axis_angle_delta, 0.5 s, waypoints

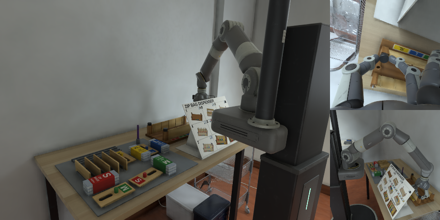R 633 -237 104, 0 0 -100, -43 90 0, 24, tips 0 -27 176, 30 122 160, 0 20 179, -30 121 160. Base. Camera -404 749 493, 81 -54 -24, -55 -84 2

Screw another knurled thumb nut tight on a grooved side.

position: 0.1 -0.1 0.0; rotation: 0.00 0.00 -1.00 57.5; gripper: 0.7; thumb: 0.0 1.2 -0.3; index: 0.0 -0.9 0.8; middle: 0.0 -1.3 -0.5; ring: 0.0 -0.9 0.7
base: 0.0 0.0 0.0
